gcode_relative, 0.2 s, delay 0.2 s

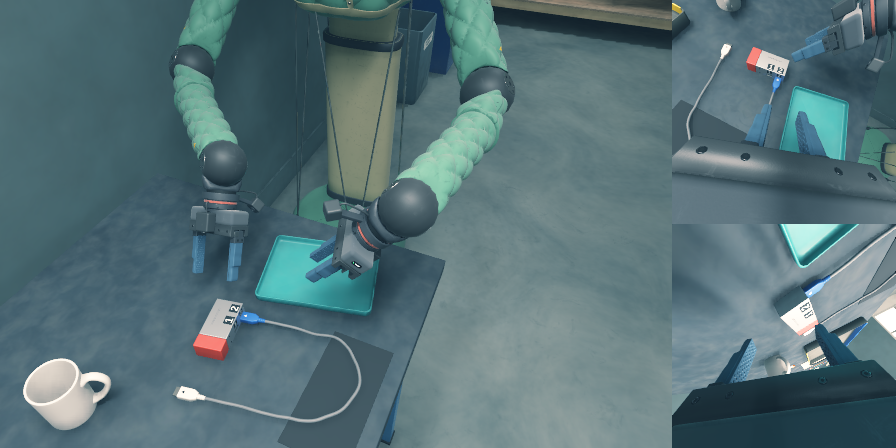R 1010 65 88, 63 13 -76, 14 95 27, 83. L 995 273 168, 14 -67 -73, -97 -23 3, 35. Camera 1499 496 784, -68 -25 -69, -34 94 0

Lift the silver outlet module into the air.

T1 G91 G1 X7.4 Y9.1 Z-6.9 A-4.0 B-0.6 C3.7 S83.0
T2 G91 G1 X6.2 Y-6.4 Z-1.4 A0.0 B-0.3 C-1.5 S35.0
